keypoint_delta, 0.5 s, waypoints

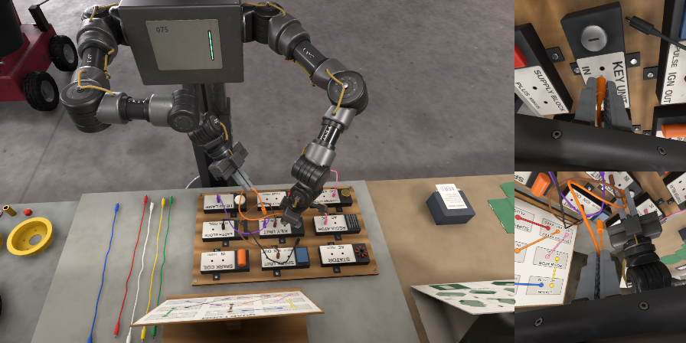R -29 739 525, 52 79 -32, 52 0 85, 2. L 99 943 527, -22 97 9, -37 0 -93, 11. Base. Camera 1032, 0 79 62, 100 0 0

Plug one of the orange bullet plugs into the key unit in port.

R500500500502500504498500496 L500528499504500510497500490 B500500500
